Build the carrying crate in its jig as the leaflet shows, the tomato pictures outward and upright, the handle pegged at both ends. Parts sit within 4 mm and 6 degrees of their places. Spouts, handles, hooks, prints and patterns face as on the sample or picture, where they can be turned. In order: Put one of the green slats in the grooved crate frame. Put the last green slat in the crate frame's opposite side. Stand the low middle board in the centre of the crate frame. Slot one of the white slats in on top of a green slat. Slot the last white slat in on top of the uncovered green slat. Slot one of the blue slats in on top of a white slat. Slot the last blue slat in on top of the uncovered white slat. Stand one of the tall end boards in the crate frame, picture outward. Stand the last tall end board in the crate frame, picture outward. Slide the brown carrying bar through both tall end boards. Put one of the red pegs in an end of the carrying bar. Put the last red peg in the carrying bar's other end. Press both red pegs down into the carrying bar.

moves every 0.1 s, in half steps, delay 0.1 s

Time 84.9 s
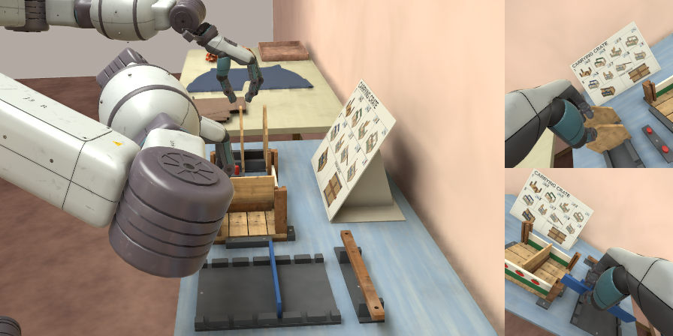C523 R475613512505600501600495505001t522546653i530568654m506568655e475572396 L488604632507600500400507496022t522463653i529421655m505421654e345546650

R499496614500500500500e519512623
R500496613e512508619
R500496613e506504617
R500496613e503502615
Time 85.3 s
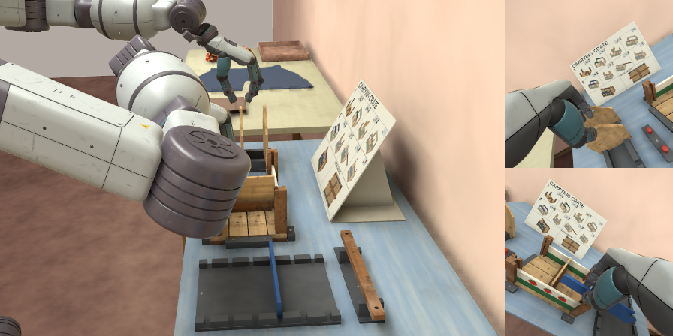C523 R475612538505600500600495505001t522546653i530568654m506568655e479575428 L488604632506600500400506496022t522463653i529421655m505421654e345546650

R498496611e497500609
R497498599e494498597
R498500583e500478577
R499514552e507468548
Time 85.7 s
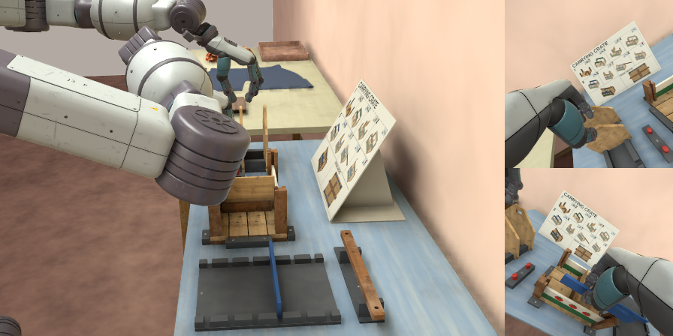C523 R474612557505600500600495505001t522546653i530568654m506568655e479575445 L488604633507600500400507496022t522463653i529421655m505421654e345546650

R502520526e506478521
R503518507
hold
hold
